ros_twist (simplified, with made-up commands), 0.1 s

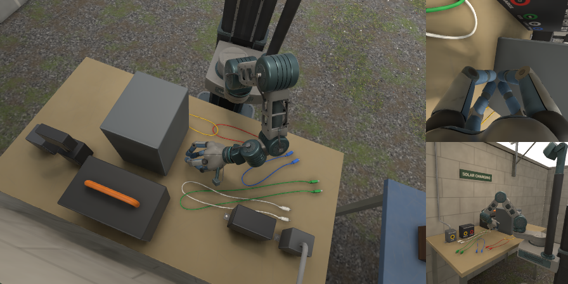R 545 -45 67, 6 -79 -61, -63 -51 59, 12, tips 0 -15 158, 15 0 157, 0 15 157, -15 0 157. Base. Camera 858 53 922, -43 -4 -90, -27 96 9

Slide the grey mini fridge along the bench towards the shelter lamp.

twist: {linear: {x: -0.041, y: -0.065, z: -0.024}, angular: {x: -0.13, y: -0.15, z: -0.40}}
gripper: {position: 0.012}
thumb: {thumb_x: 0.000, thumb_y: 0.000, thumb_z: 0.000}
index: {index_x: 0.000, index_y: 0.000, index_z: 0.000}
middle: {middle_x: 0.000, middle_y: 0.000, middle_z: 0.000}
ring: {ring_x: 0.000, ring_y: 0.000, ring_z: 0.000}
cmd_vel: {linear: {x: 0.000, y: 0.000}, angular: {z: 0.00}}
